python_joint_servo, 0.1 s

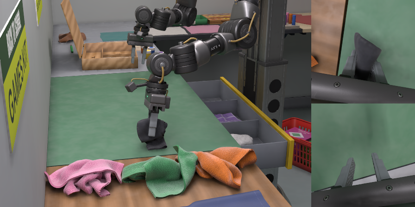R joints 0 18 -36 112 56 -100 -95, 377 -241 882, 14 -3 -99, 97 -21 14, 36. L joints 25 18 5 59 -23 -72 -1, 594 456 851, 21 15 -97, -21 -96 -20, 24. Torso joints 932. Base. Camera 1090 1719 1437, -35 -87 -34, -92 38 -1
right.servo_j([-0.003, 0.309, -0.627, 1.948, 0.978, -1.741, -1.659])
right.gripper.move(0.036)
left.servo_j([0.443, 0.308, 0.089, 1.033, -0.406, -1.248, -0.019])
left.gripper.move(0.024)
torso.move(0.932)
base.move(0.000, 0.000, 0.000)

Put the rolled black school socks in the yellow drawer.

left.servo_j([0.419, 0.293, 0.140, 1.132, -0.447, -1.330, -0.009])
left.gripper.move(0.023)
